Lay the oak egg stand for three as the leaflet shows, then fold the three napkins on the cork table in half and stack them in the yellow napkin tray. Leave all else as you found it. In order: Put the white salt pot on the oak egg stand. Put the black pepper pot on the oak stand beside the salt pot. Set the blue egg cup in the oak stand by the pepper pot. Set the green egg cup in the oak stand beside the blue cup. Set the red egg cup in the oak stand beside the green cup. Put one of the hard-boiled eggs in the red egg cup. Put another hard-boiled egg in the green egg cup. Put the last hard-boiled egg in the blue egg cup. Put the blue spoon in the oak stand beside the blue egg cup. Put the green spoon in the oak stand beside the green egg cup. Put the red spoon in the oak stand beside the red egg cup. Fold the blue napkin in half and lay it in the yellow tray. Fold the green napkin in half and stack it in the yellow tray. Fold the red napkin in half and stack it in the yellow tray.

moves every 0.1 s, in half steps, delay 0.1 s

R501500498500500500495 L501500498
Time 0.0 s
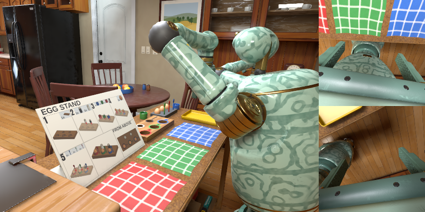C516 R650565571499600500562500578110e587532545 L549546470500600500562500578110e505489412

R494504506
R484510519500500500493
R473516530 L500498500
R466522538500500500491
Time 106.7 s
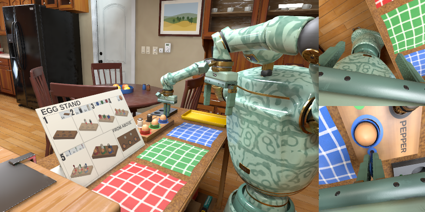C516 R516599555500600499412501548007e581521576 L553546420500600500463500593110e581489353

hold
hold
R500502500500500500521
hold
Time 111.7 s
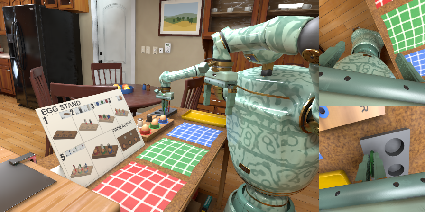C516 R512600586500600499412500547010e582526577 L553546420500600500463500593110e581489353

hold
R500500500
hold
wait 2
R500486500
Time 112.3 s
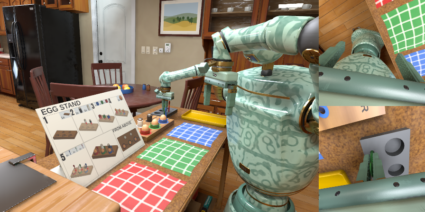C516 R512600586500600499412500547007e582526577 L553546420500600500463500593110e581489353

R500472500
R502456501
R503448499
R501440498e511488497
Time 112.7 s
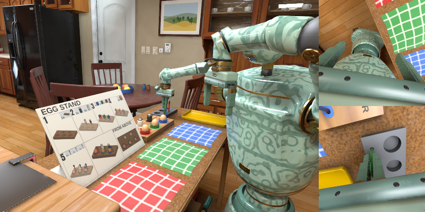C516 R512594586500600499412500547007e583525577 L553546420500600500463500593110e581489353

R499434497
R492434481
R485442459
R477464433
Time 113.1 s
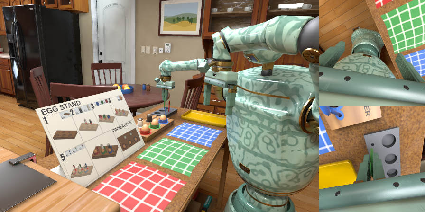C516 R511581583500600499412500547007e584521576 L553546420500600500463500593110e581489353

R473486416
R471500408
R469500407e459504499
R472500406e459508499
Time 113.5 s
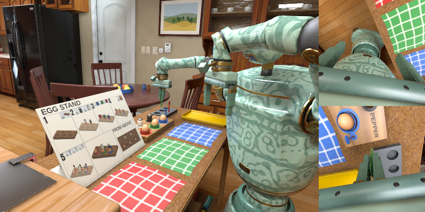C516 R505578563500600500412500547007e576518575 L553546420500600500463500593110e581489353

R478500408e457508498
R490498408e463506496
R499498408e467506497
R507506414e470508496
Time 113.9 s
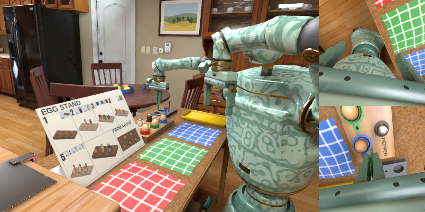C516 R502578544500600500412500547007e568519574 L553546420500600500463500593110e581489353

R509516426e473512498
R507534453e479514499
R504546477e487516502
R501548494e493514503
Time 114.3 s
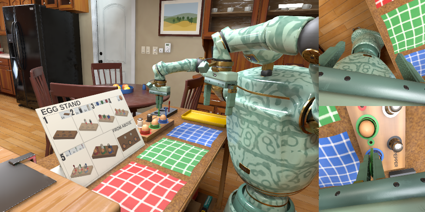C516 R504583534501600500412501547007e564521574 L553546420500600500463500593110e581489353

R501540498e496512502
R502530501
R502520501
R500508500
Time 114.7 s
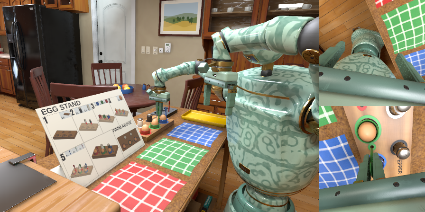C516 R504591533501600499412501547007e563524574 L553546420500600500463500593110e581490353

hold
hold
hold
R502504501
R502508501
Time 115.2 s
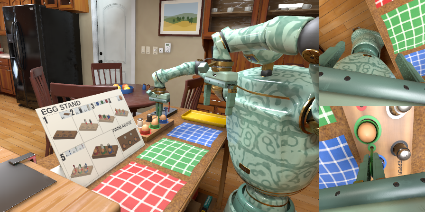C516 R504592533501600499412501547007e562524574 L553546420500600500463500593110e581490353

R502512501
R500514500
R500514500
R500514500
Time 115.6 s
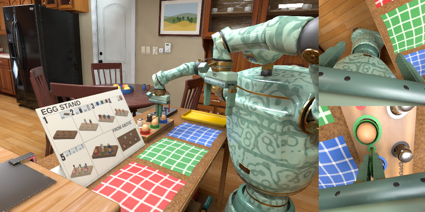C516 R504594533501600499412501547007e562525574 L553546420500600500463500593110e581490353

R501514498
R501514498
R502516501
R502514501
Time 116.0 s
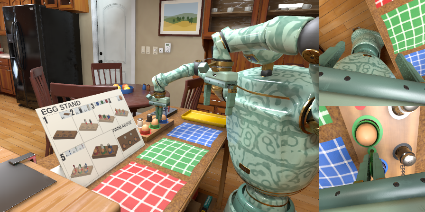C516 R504598533501600499412501547007e561525574 L553546420500600500463500593110e581490353

R502508501
hold
hold
R500502500500500500521
hold
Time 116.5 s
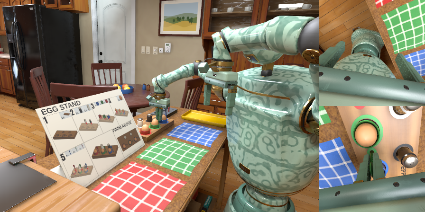C516 R504599533500600499412501547007e561526574 L553546420500600500463500593110e581490353

hold
hold
hold
hold
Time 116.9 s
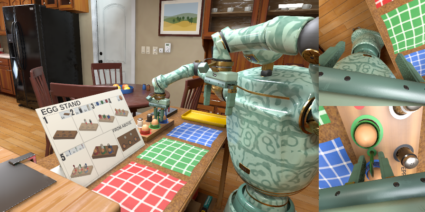C516 R504599533501600499412501547028e561526574 L553546420500600500463500593110e581490353

R502482501
R502464501
R501448498
R501442498
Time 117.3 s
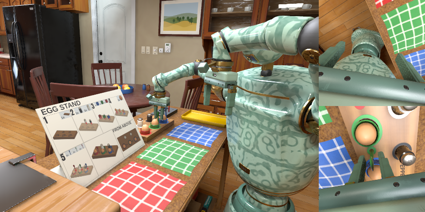C516 R504596534500600499412501547028e562525574 L552546420500600500463500593110e581490353

R501434505e515486502
R506432517500502500500e522482502
R513450545e540476503
R520476572e556476503
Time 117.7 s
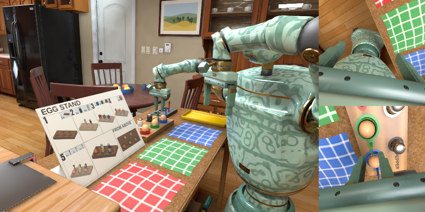C516 R504583535500600499412500547028e565521574 L552546420500600500463500593110e581489353

R524492589e559484503
R523498593
R525500594
R525500594
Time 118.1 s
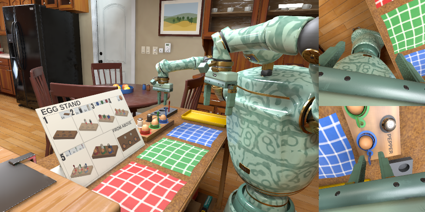C516 R508580552500600499412501547028e577518575 L553546420500600500463500593110e581489353

R526500593
R525500592
R525500592e527512502
R525500592e521516503
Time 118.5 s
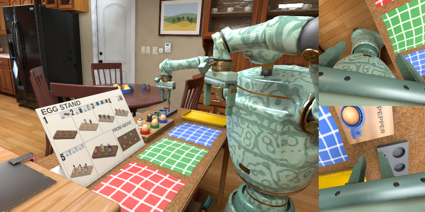C516 R513580571500600499412500547028e585517575 L553546420500600500463500593110e581489353

R523500591e517516503
R523500591
R522504583
R519512574
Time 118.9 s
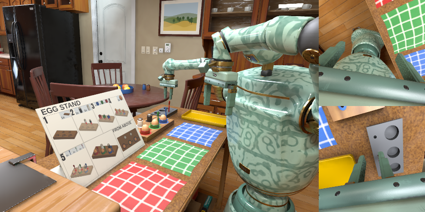C516 R518580592499600499412500547028e589521576 L553546420500600500463500593110e581490353

R512528549
R506542525
R502546508
R501540503
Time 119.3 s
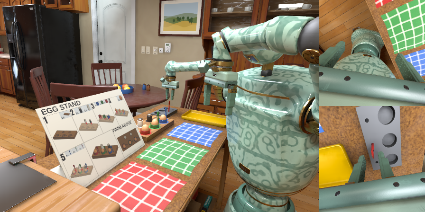C516 R521587601500600499412500547028e588525577 L553546420500600500463500593110e581490353

R500532500
R499522497
R501512498
R500502500
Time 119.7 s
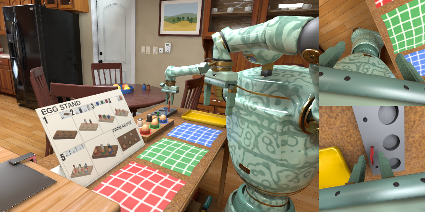C516 R520593601499600499412500547028e588526577 L553546420500600500463500593110e581490353

hold
hold
R500508500500500500497
R500518500500500500497
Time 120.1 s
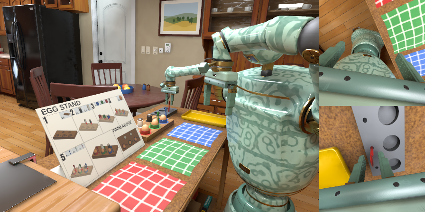C516 R520593601499600499412500548028e588527577 L553546420500600500463500593110e581490353

R500524500e501516503
R500524500
R501520498
R500516500500500500497
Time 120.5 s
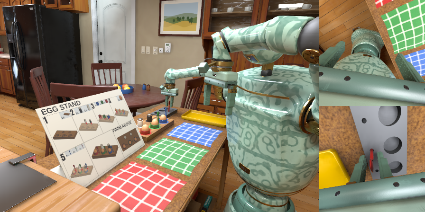C516 R520598601499600499412500548025e587529578 L553546420500600500463500593110e581489353

R500508500
hold
hold
R502500501500500500497
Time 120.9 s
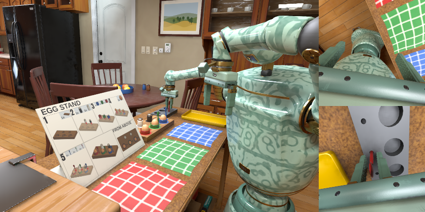C516 R520600601499600499412500548022e587530578 L553546420500600500463500593110e581489353

R502500501500500500497
R500500500500500500497
R501498498
R501498498500500500497
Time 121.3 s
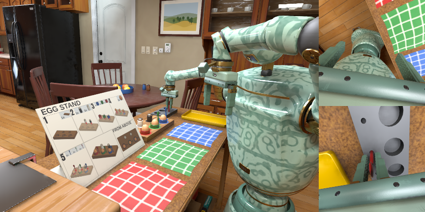C516 R520600601499600499412500548016e587530578 L553546420500600500463500593110e581489353

hold
R502500501500500500497
hold
R500498500500500500497
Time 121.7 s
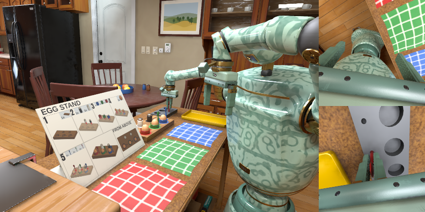C516 R520600601500600499412500548010e587530578 L553546420500600500463500593110e581489353

hold
hold
hold
R502486501
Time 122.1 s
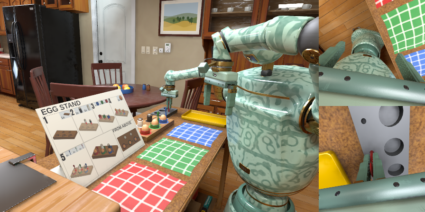C516 R520600601500600499412500548007e587529578 L553546420500600500463500593110e581489353

R502470501
R500456500
R501448498
R502438501
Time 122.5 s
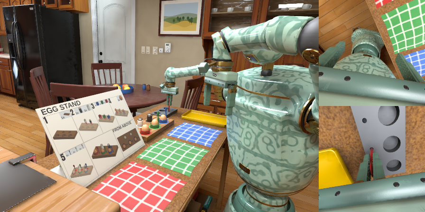C516 R520593601500600499412500547007e588527577 L553546420500600500463500593110e581489353

R499432497
R492434479
R482442456e496478495
R469464435
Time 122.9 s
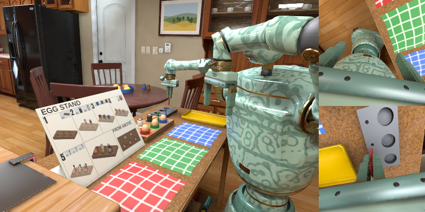C516 R519580598500600499412500547007e588522576 L553546420500600500463500593110e581489353

R464486420
R460500411
R458500410
R458500410
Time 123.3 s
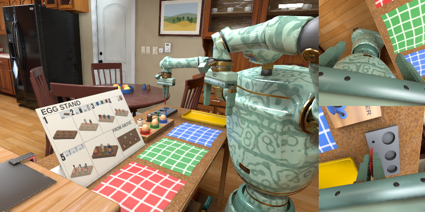C516 R512577582500600500412500547007e585519575 L553546420500600500463500593110e581489353

R460498411
R460498411e453510500
R461498409
R460500411
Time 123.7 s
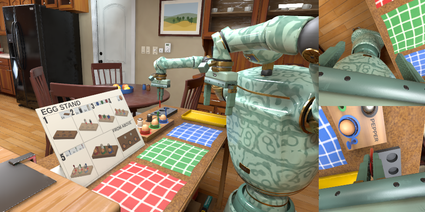C516 R502577561500600499412501547007e573519575 L553546420500600500463500593110e581489353

R460500411
R459498408
R462498407
R469500407
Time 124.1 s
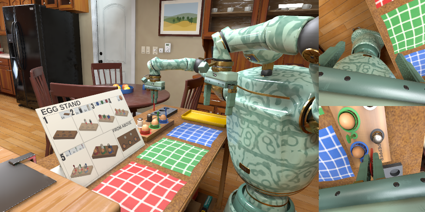C516 R495577544501600499412501547007e563522574 L553546420500600500463500593110e581489353

R478500405
R490500403
R498502406e418626462
R500506414e431594459
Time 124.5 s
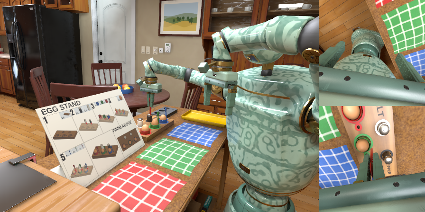C516 R492577525501600499412501547007e547537571 L553546420500600500463500593110e581489353

R501512421e449544465
R505532449e476520481
R504548477e499514497
R503550495
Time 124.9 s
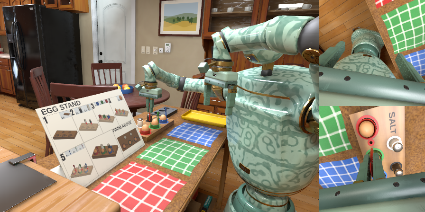C516 R492582512501600499412501547007e537550564 L553546420500600500463500593110e581489353

R501542498
R500530500
R502520501
R502510501
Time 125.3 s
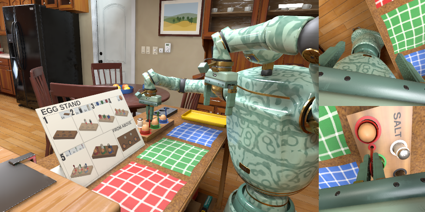C516 R492590511501600499412501547007e538552564 L553546420500600500463500593110e581489353

hold
hold
hold
R502502501
R501508503
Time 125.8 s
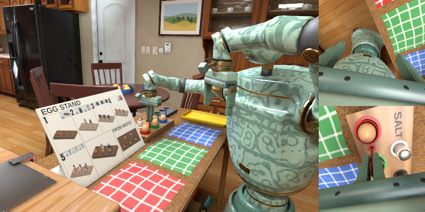C516 R492591511501600499412501547007e538553565 L553546420500600500463500593110e581489353

R502512501
R500512500
R500514500
R502514501
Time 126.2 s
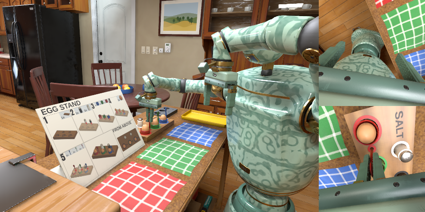C516 R492595512501600499412501547007e539553565 L553546420500600500463500593110e581489353

R502514501
R500514500
R500514500
R503514499
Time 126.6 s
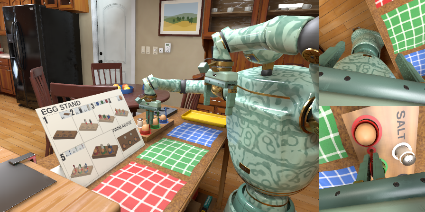C516 R492597512501600499412501547007e539554565 L553546420500600500463500593110e581489353

R502508501
R500502500
hold
hold
R502500501500500500521
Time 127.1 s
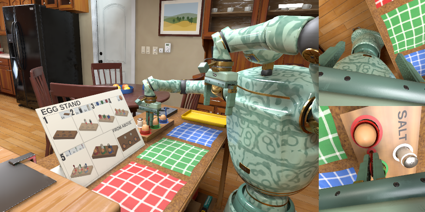C516 R492599512501600499412501547007e540554565 L553546420500600500463500593110e581489353

hold
hold
hold
hold
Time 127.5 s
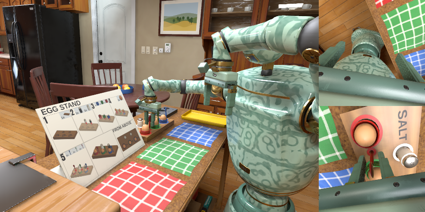C516 R492599512501600499412501547028e540554565 L553546420500600500463500593110e581489353

hold
hold
R501484498
R501468498
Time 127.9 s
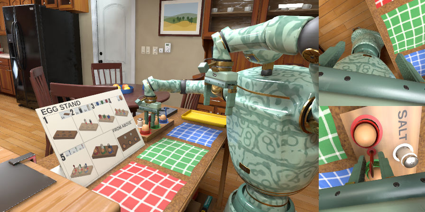C516 R492599512501600499412501547028e540554565 L553546420500600500463500593110e581489353

R500454500
R500448500
R500444500
R500446500
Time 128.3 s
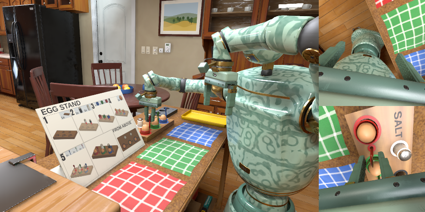C516 R492589512501600499412501547028e538551565 L553546420500600500463500593110e581489353

R502450501
R502456501
R500466500
R501474498
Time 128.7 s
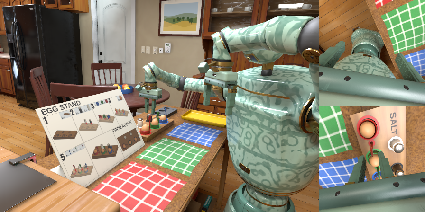C516 R492580512501600499412501547028e537549564 L553546420500600500463500593110e581489353

R501486498
R502494501
hold
hold
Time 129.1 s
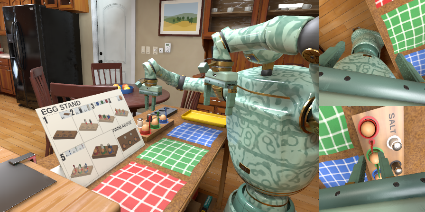C516 R492577512501600499412501547028e536548563 L553546420500600500463500593110e581489353

hold
B499498495
B496496486
R501500503499500502500 B493493474
B489489463
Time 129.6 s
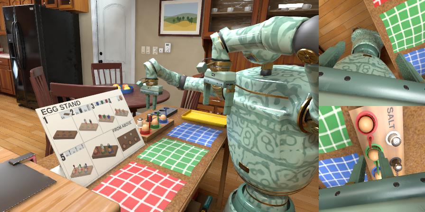C516 R494577516501600499413501550028e538548566 L552546423500600500465500594110e580489355

B487486454
B484484445
B482482437
B480480430
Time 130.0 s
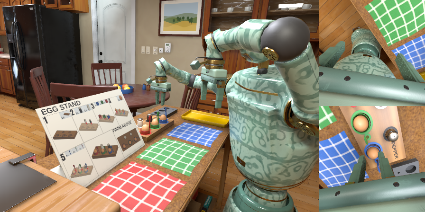C516 R507577543500600499421501561028e556548584 L552546443500600500479500598110e570489369

B478479424
B476478420
B475477418
B475477417
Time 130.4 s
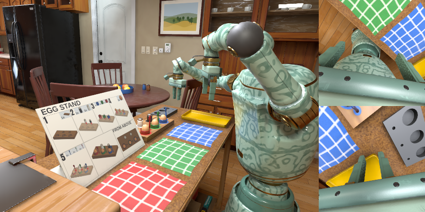C516 R535577580500600499436501577028e590548608 L557546472500600500500500600110e559489395

B476477417
B477477419
B477478422
B479480427
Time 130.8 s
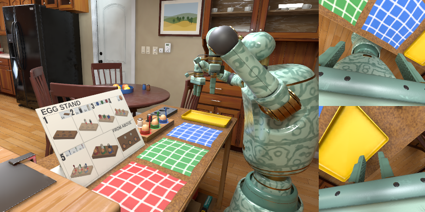C516 R578577614499600499459501591028e645548629 L571546505500600500527500596110e553489434

B481481434
B483483442
B485486450
B489489459
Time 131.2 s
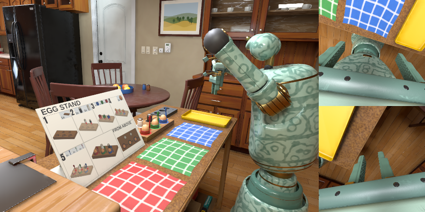C516 R611577630499600499475501597028e679548633 L585546524500600500543500590110e554489457

B492491470
B495494481
hold
hold
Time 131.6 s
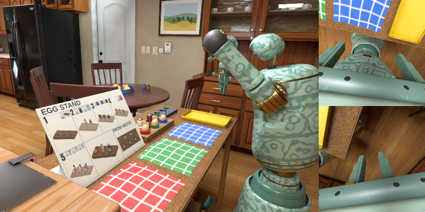C516 R623577635499600499481501598028e691548633 L590546530500600500549500587110e556489465

hold
hold
hold
hold
